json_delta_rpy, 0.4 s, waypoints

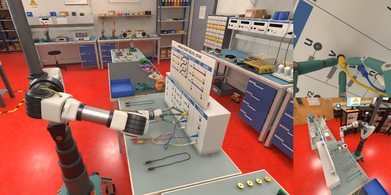R 771 -35 967, 99 -6 -12, -12 1 -99, 22, tips 0 -17 200, 15 10 200, -15 10 200. Base. Camera 283 -884 1619, 24 85 -48, 96 -28 -1

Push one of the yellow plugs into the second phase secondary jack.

{"arm": {"position": {"x": -7.3, "y": 1.7, "z": -0.8}, "rotation": {"roll": -0.2, "pitch": -5.1, "yaw": 0.4}, "grip": 0.11, "thumb": {"thumb_x": 0.0, "thumb_y": 0.3, "thumb_z": -0.2}, "index": {"index_x": -0.8, "index_y": -1.7, "index_z": -0.9}, "middle": {"middle_x": 1.4, "middle_y": -1.1, "middle_z": -0.8}}}
